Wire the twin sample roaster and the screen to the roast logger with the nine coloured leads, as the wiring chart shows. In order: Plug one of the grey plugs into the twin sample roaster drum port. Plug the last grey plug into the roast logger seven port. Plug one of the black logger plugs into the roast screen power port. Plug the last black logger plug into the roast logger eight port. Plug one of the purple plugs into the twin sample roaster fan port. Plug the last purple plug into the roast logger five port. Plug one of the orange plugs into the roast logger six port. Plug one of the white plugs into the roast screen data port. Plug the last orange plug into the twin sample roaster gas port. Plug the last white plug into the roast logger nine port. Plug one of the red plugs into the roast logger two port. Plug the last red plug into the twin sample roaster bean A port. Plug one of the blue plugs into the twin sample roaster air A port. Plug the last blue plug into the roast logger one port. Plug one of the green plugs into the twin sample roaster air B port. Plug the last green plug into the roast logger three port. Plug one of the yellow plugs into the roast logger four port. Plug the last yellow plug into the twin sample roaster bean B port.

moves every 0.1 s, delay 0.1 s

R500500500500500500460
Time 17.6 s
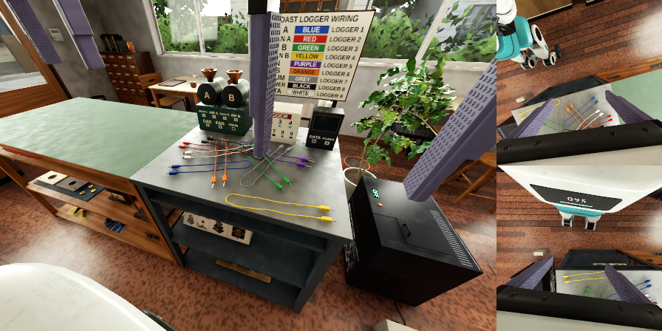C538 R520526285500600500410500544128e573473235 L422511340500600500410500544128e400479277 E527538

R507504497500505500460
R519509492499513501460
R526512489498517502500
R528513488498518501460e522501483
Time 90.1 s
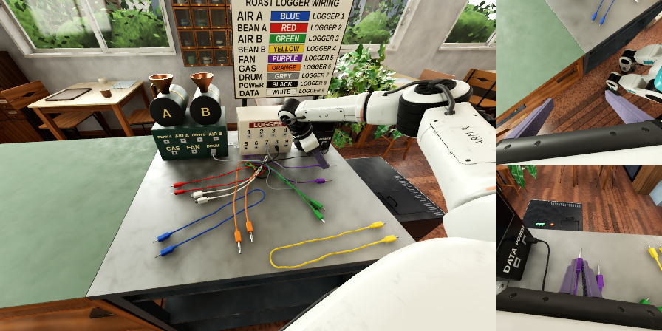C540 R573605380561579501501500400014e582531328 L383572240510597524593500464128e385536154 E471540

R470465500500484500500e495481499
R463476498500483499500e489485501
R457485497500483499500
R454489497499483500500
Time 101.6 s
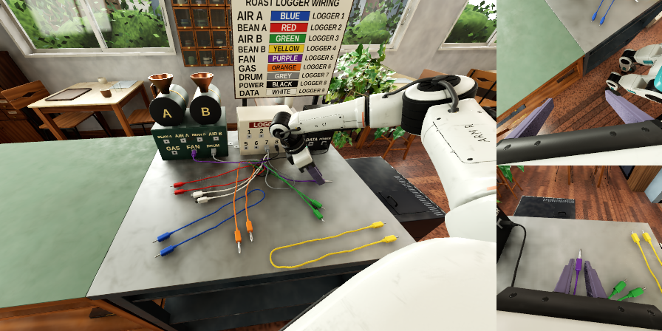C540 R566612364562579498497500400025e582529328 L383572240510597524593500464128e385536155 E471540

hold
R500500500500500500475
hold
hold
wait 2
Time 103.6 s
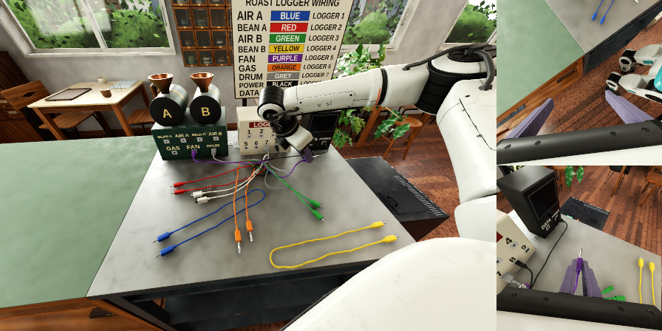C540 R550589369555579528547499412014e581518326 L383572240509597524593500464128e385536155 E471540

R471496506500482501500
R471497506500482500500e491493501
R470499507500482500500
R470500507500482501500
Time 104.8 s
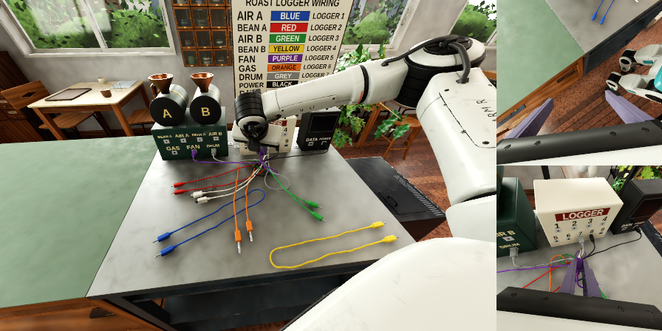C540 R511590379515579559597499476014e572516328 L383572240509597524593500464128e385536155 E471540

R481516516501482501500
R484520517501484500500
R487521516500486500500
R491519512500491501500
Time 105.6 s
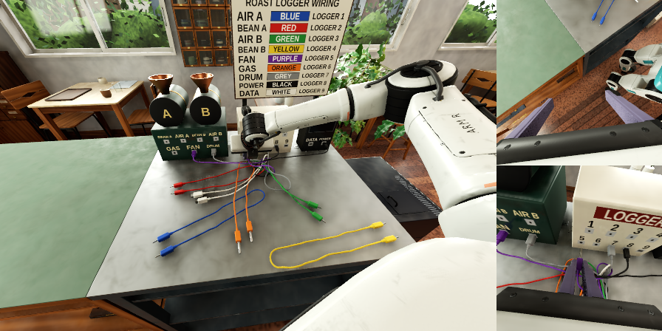C540 R500604390493579561599500511014e572524330 L383573240509597524593500464128e385536154 E471540

hold
R500501500
hold
hold
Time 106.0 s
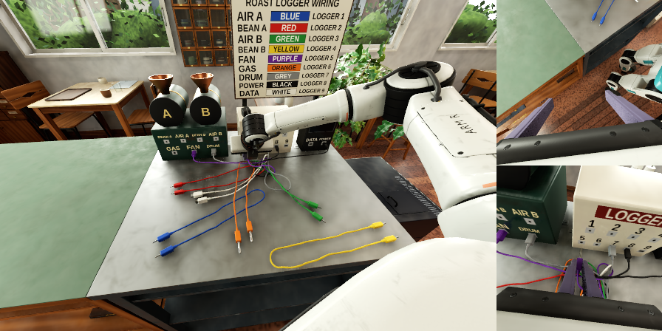C540 R500605390493579561599500511014e572524330 L383573240510597524593500464128e385536154 E471540

hold
R499499505
R498498509
R498499509
R498499508
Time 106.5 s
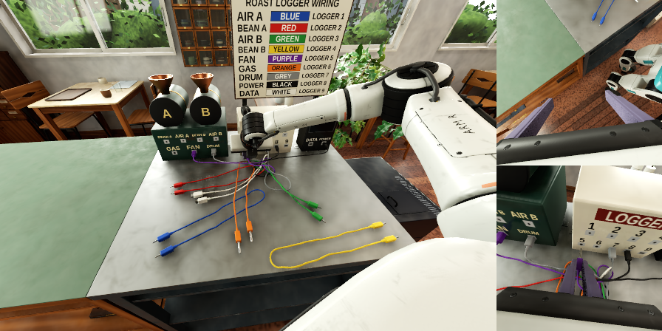C540 R499604392493579561599500511014e571525330 L383573240509597524593500464128e385536154 E471540

R499500506
R499500506
R499500505
R500500505e497497500
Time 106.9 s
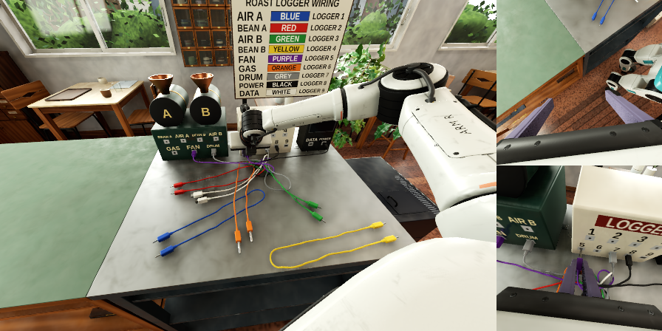C540 R499604395493579561599500511014e570525331 L383573240509597524593500464128e385536154 E471540

hold
hold
hold
R500499504
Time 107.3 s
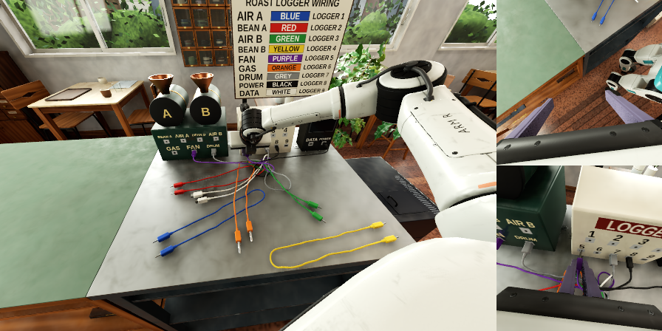C540 R499604396493579561599500511014e569524331 L383572240510597524593500464128e385536154 E471540

R499499507
R499499509
R499499509
R499499508
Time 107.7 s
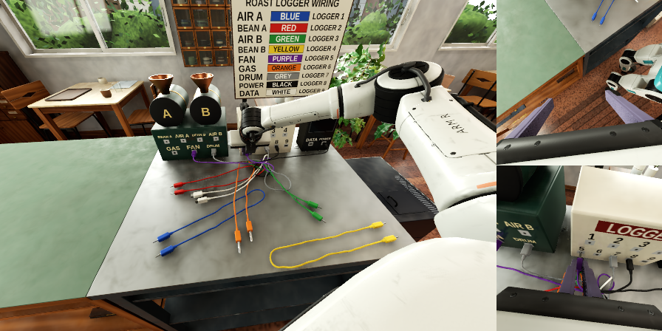C540 R498604398493580560599500511014e568525331 L383572240509597524593500464128e385536155 E471540

hold
hold
hold
R499500508504500501500
R499501512505500501500
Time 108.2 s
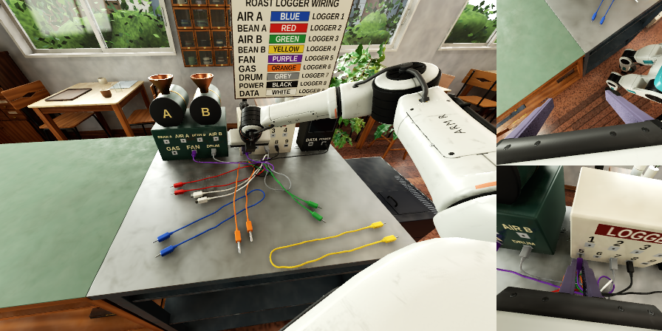C540 R498604400493580560599500511014e567525331 L383572240509597524593500464128e385536155 E471540

R498501514
R498500516
R498500514
hold
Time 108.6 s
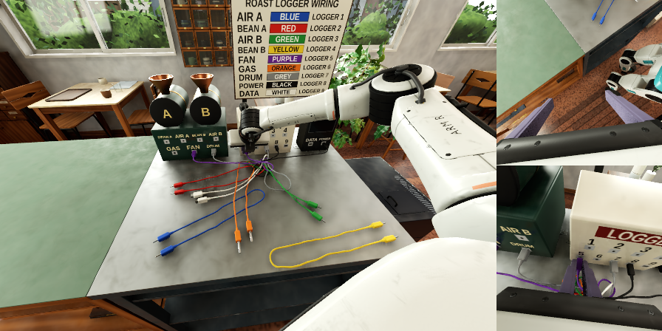C540 R498605402494578562599499511014e566526332 L383572240509597524593500464128e385536155 E471540

hold
hold
R499501510
R499501512
hold
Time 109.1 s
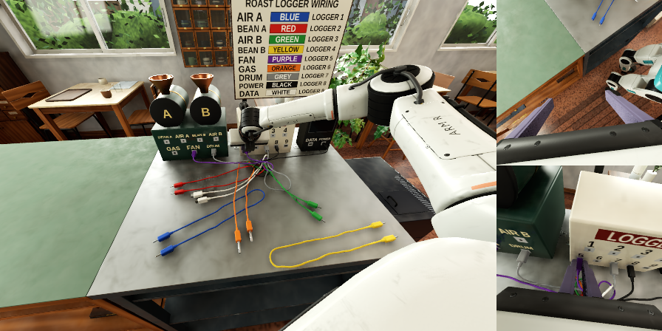C540 R498605403493578562599500511014e566526332 L383572240509597524593500464128e385536155 E471540

hold
R499500505501500500500
R500499499500500500500
R500499498
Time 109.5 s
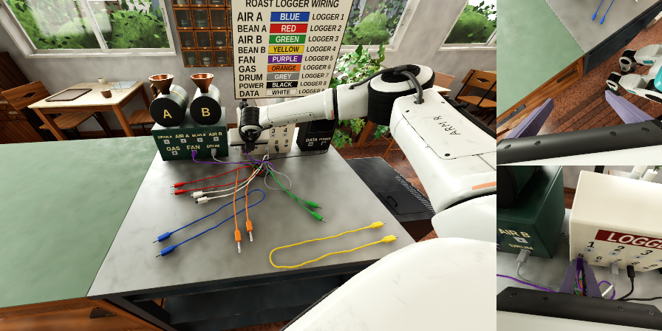C540 R498604402494579561599499511014e566526331 L383573240510597524593500464128e385536154 E471540

hold
hold
R500499498499500500511
hold
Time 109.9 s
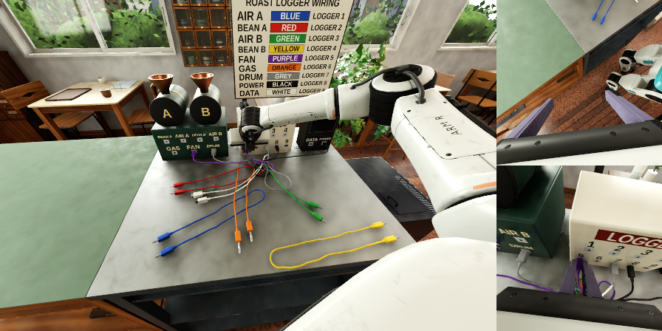C540 R498604402493579561599500511014e567526331 L383572240510597524593500464128e385536154 E471540

hold
R500499498
hold
hold
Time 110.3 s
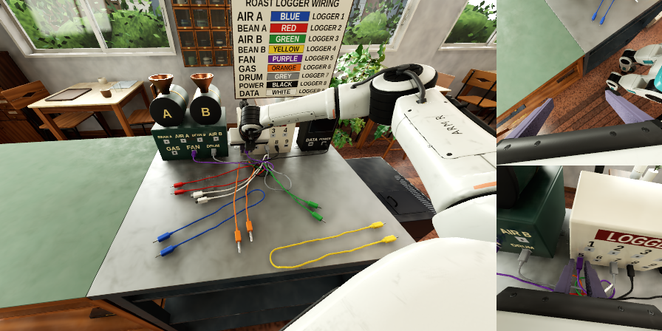C540 R498604402493579561599500511025e567526331 L383572240510597524593500464128e385536155 E471540

hold
hold
R501489491500499500500
R501479483500496500500
R500478481500490500500
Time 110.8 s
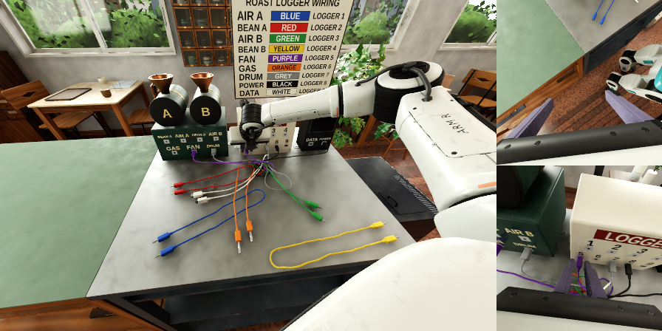C540 R498601399492579561599500513025e568525331 L383573240510597524593500464128e385536154 E471540

R500483482500485500500e527491491
R500487484500482500500e527492490
R500489486500482500503
R499490487500482500500
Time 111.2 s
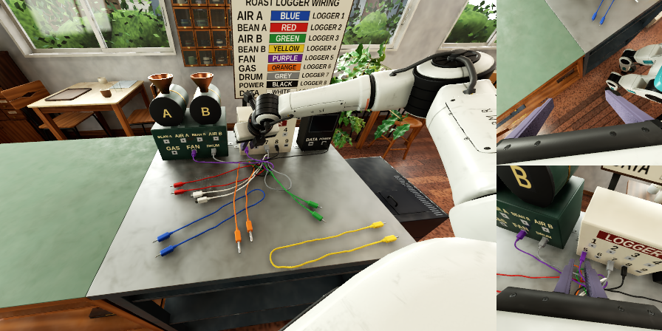C540 R498593392478579558593499536025e579520327 L383572240510597524593500464128e385536155 E471540

R498492487499482500500
R498494487499482500500
R499494487500482500500
R499495486500482500500
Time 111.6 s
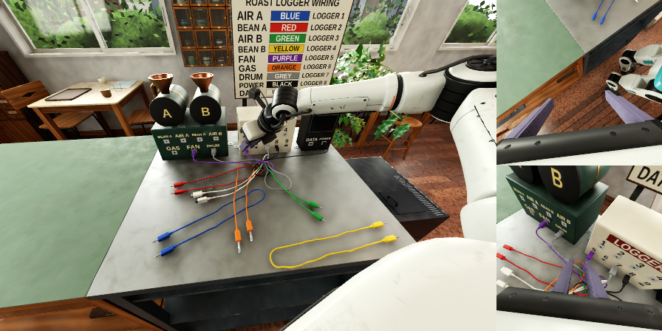C540 R498590386463579549580500560028e589521323 L383572240510597524593500464128e385536155 E471540

R498496486500482500500
R498497486500482500500
R498498485499481500500
R499498485499481500500
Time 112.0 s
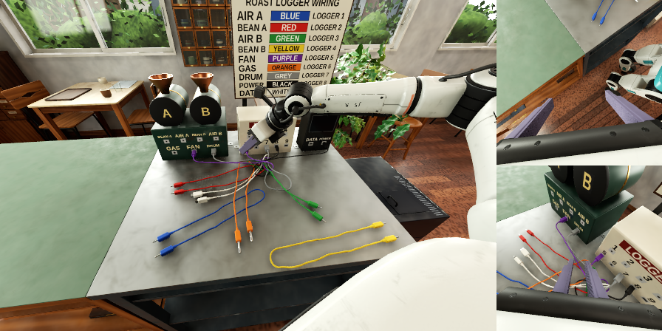C540 R497588379451579538560500580028e595523320 L383572240510597524593500464128e385536155 E471540

R498499485500482500500
R498499485500482500500
R498499485500482500500
R498499485500482500500
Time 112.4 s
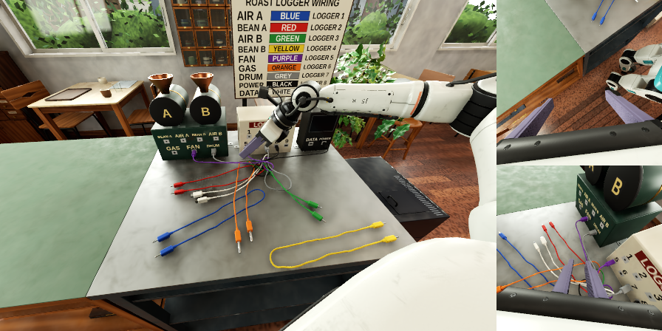C540 R496587373443579522536500593028e599526319 L383572240510597524593500464128e385536155 E471540

R498499485500481500500e499501501
R498499485500481500500
R498500484500482500500
R498501484500482500500
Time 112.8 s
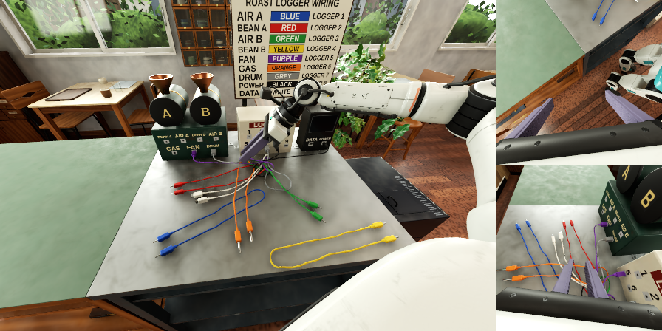C540 R495587366439579505508500600028e598528319 L383572240510597524593500464128e385536155 E471540

R498500485500482500500
R498500485500482500500
R498500485500482500500
R498500485500482500500
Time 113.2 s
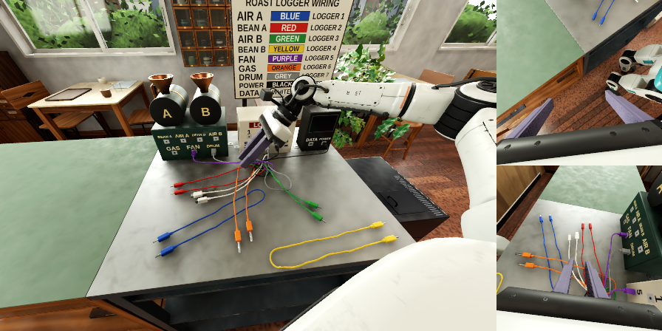C540 R495587359439579488481500598028e596529321 L383572240509597524593500464128e385536155 E471540

R498500484500482500500
R498501484500482500500
R498501485500482500500
R498501485500482499500e483498508
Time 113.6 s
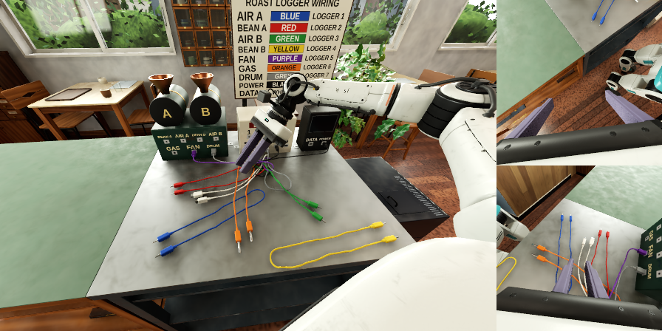C540 R494587352445579472454500589028e591530324 L383572240509597524593500464128e385536155 E471540

R498501485500482499500e482498508
R498501485500482500500e483499507
R498502485500482500500e482500507
R498502485500482500500e481500507
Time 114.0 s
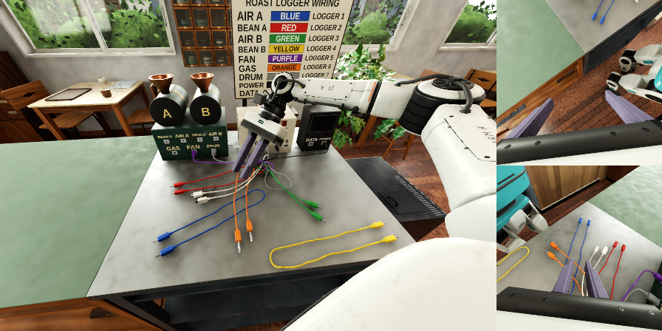C540 R493588345455579458431500573028e583530327 L383572240509597524593500464128e385536154 E471540

R498502486500482500500
R498503486500482500500
R498504486500482500500
R498504486500482499500
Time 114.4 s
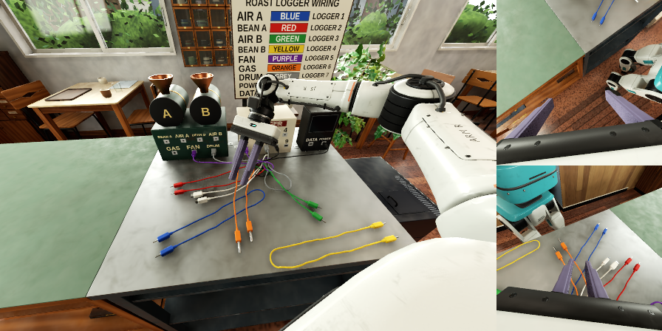C540 R492589339469579447414500550028e575530330 L383572240509597524593500464128e385536155 E471540

R499504486500482499500
R499505487500482500500
R498507488500482500500
R498509488500483500500
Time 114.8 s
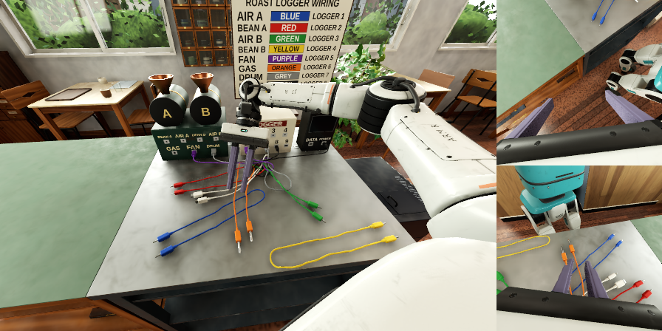C540 R491591333485579440403500524028e566531332 L383572240509597524593500464128e385536155 E471540

R499510489500482500500
R499511489500482500500e477501501
R499512490500483500500
R499510492500485500500
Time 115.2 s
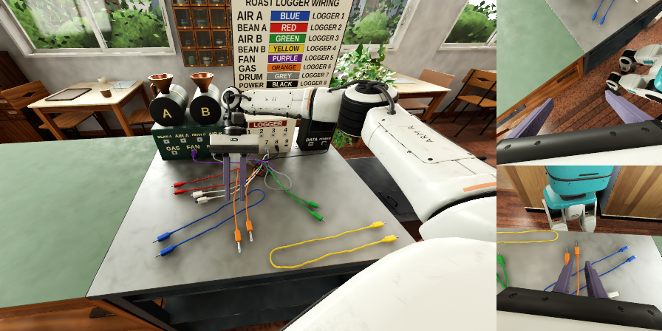C540 R491595328502579438400500497028e556532333 L383572240509597524593500464128e385536155 E471540

R499508493500488500500
R499504496500493500500
R500502498500497500500
R500501499500498500500
